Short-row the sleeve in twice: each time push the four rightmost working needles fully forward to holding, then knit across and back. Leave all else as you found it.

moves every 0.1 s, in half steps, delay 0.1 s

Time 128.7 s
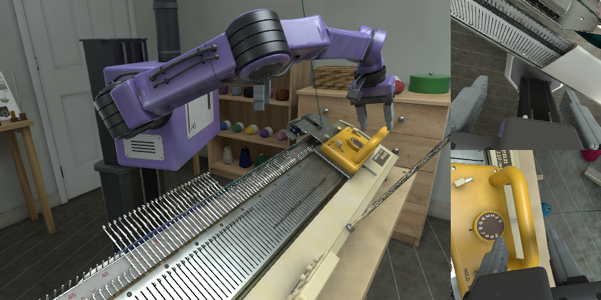C520 R597565442532593517579484440050e513510382 L524552475500600500471500404094e525493559

R519546508500500497500
R510524503
hold
hold
hold
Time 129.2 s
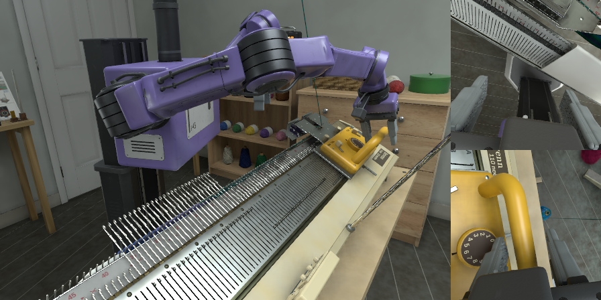C520 R601572443534593517578483440050e515513384 L524552475500600500471500404094e525494559

R500500500500500500460
R500500500500500500460
R500500500500500500460
R503500498500502500490
R495500486500502500490
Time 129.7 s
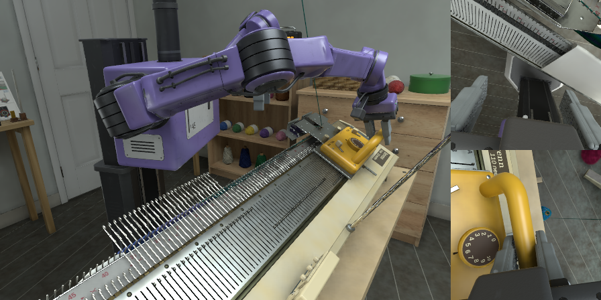C520 R600572444534593517578483440026e515513384 L524552475500600500471500404094e525494559

R480500467500502500490
R460500442
R441500417e457476409
R427500399e444478394
R421500392e433484390
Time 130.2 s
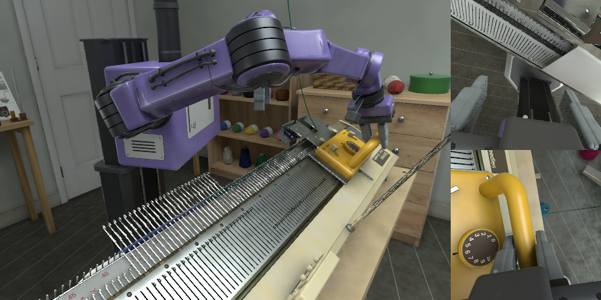C520 R591572432535592517578482440026e508509369 L525552476500600500471500404094e525494559

R419500388e424488395
R419500388e417496400
R419500388
R419500388
R418500387
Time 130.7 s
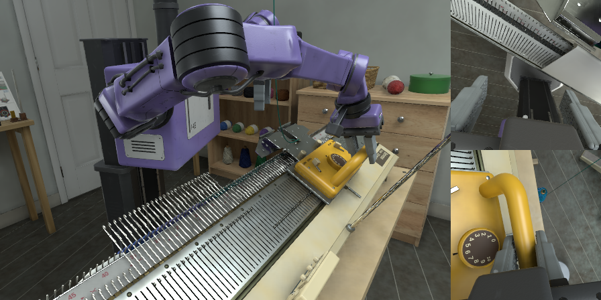C520 R575572410535592518578482440026e493507350 L525552476500600500471500404094e525494559

R416500385e392526422
R415500384e387538428
R414500382
R413500380
R413502380 L496498495
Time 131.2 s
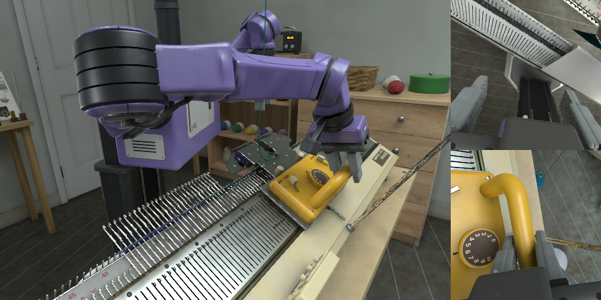C520 R555572384534592518578482440026e464515331 L525552476500600500471500404094e525494560

R413502380
R414502382
R414502382
R414502382
R412502383
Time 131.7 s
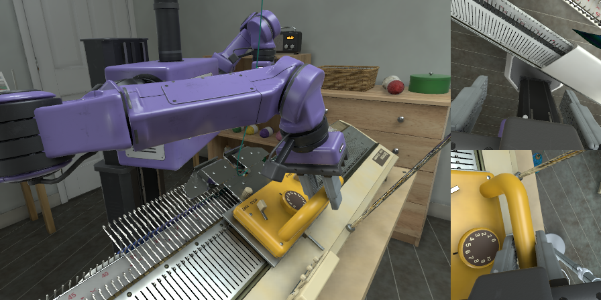C520 R536572360534592518578482440026e437531327 L525552476500600500471500404094e525494559

R414502385
R415502386
R416502388e432560530
R420502393
R423502398
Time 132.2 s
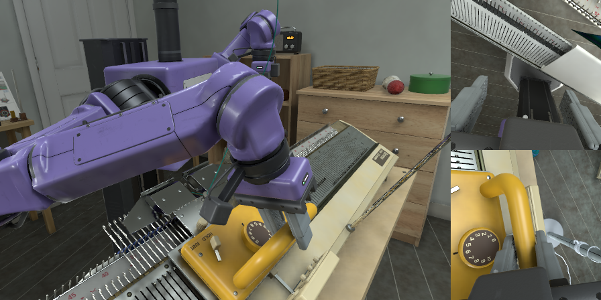C520 R519572337534592518578483440026e422546332 L525552475500600500471500404094e525494559

R432502409
R444502424
R469502456
R499502496 L500500500
R528502534
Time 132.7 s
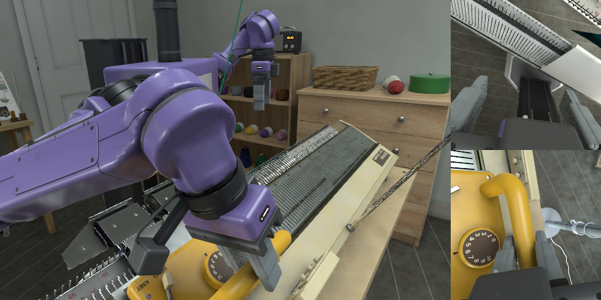C520 R507572322534592518578483440026e414552336 L524552475500600500471500404094e525494559

R552502564
R566502585
R579502598
R581502602
R581502602
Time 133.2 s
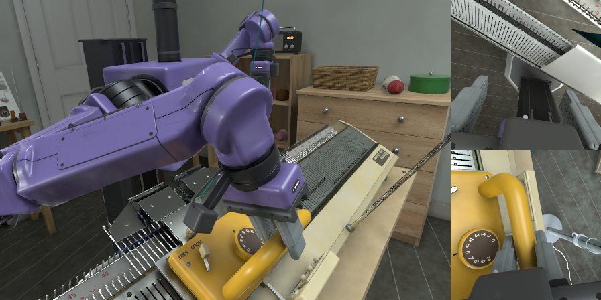C520 R521572340534593516577482439026e422544332 L524552475501600500471500404094e525494559

R580502600
R580502600
R579500598
R580500600
R581500602
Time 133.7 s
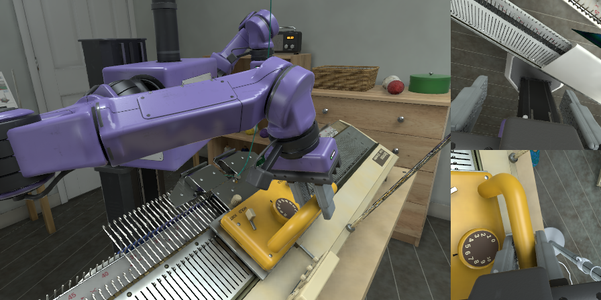C520 R538572362534593516577482439026e441529327 L524552475501600500471500404094e525494559

R584500605
R585500606
R585500606
R585500606502496499500
R586500605
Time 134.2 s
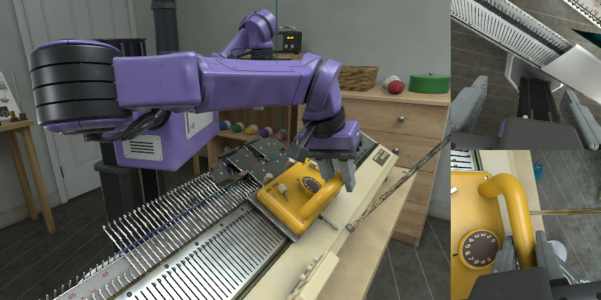C520 R554572382534593516577482439026e461515331 L524552475501600500471501404094e525494559

R588500607e612468557
R588500607e610478564
R588500607e603484572
R586500605e598490578
R586500605e592496583
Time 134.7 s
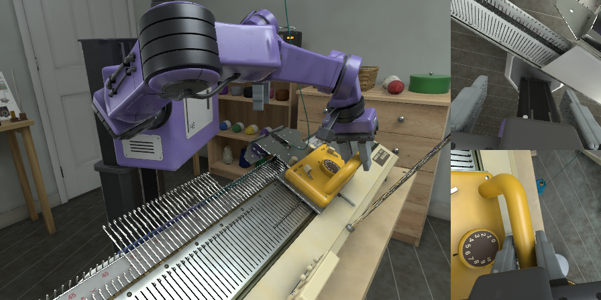C520 R571572406534593516577482439026e486507344 L524552475501600500471501404094e525493559

R585500604e586502588
R584500602e581510594
R581500599e572516596
R578500594e565522597
R569500583e554522592
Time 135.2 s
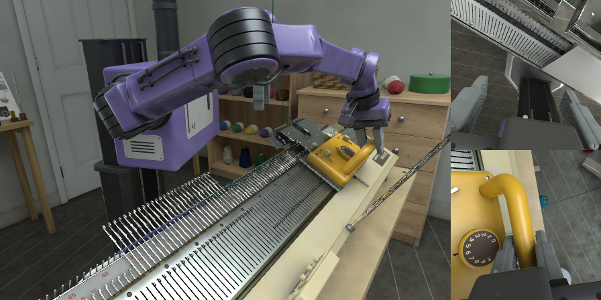C520 R591572431534593517578483440025e508508370 L524552475501600500471500404094e525494559

R558500569e540524578
R546500550e528522559
R530502532
hold
hold
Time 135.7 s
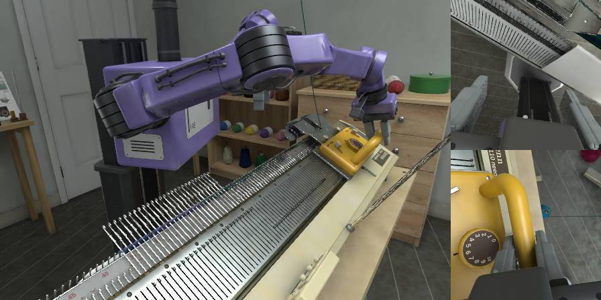C520 R600572443534593517578483440025e514512383 L524552475500600500471500404094e525493559

hold
R503502498500500500524
hold
R503502498
hold
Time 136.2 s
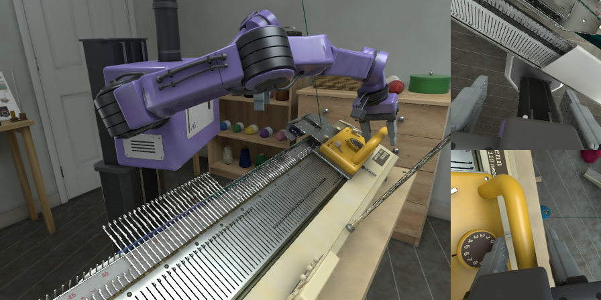C520 R600573443534593517578483440049e515513384 L525552475500600500471500404094e525494559

R499496498
R495484496
R487466493
R476442486
R464424480501500502500
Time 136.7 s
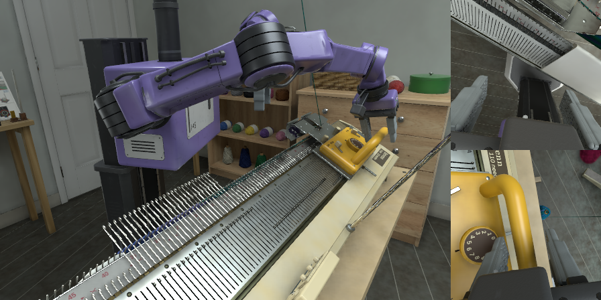C520 R598567442534593517578483440049e513509381 L525552475500600500471500404094e525494559

R453428468501498507500e468464459
R440444455503498513500e467474447
R428476437504498522500e463486433
R417502422505498529500e461496424
R407520413507498535500e459506421
